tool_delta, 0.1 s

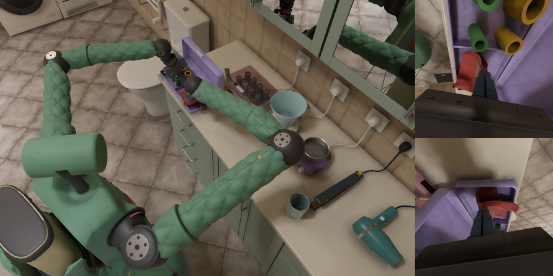R -83 1088 1033, 0 83 55, -79 34 -51, 2. L -145 1090 1131, 46 88 -15, 80 -33 50, 2. Base. Camera 1990, -3 81 58, 100 3 0

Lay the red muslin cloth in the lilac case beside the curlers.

R513486524500500500499 L510513524499500500499 B500500500
